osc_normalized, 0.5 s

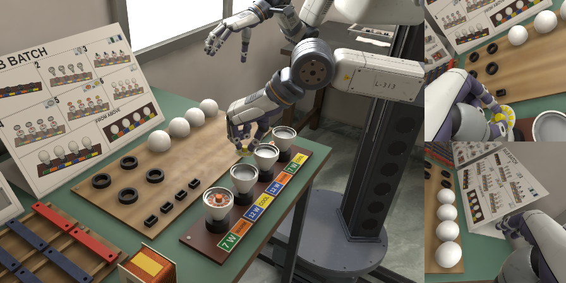R 449 29 988, 30 16 -94, 83 44 34, 96, tips 15 -12 123, 21 106 124, 4 106 125, -13 107 122, -28 104 102. L 423 439 942, 0 -1 -100, -97 23 0, 3, tips 15 -34 123, 16 -58 125, 7 -45 66, -10 -41 59, -22 -41 54. Base. Camera 489 1061 1358, 0 -84 -55, -100 -1 1

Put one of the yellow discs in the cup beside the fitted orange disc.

[0.000, 0.000, 0.000, 0.000, 0.000, 0.000, -1.00, 0.000, 0.000, 0.000, 0.000, 0.000, 0.000, 0.000, 0.000, 0.000, 0.000, 0.000, 0.000, 0.000, 0.000, 0.000, 0.012, 0.176, -0.043, 0.000, 0.000, 0.000, 1.00, 0.000, 0.000, 0.000, 0.000, 0.000, 0.000, 0.000, 0.000, 0.000, 0.000, 0.000, 0.000, 0.000, 0.000, 0.000, 0.000, 0.000, 0.000]
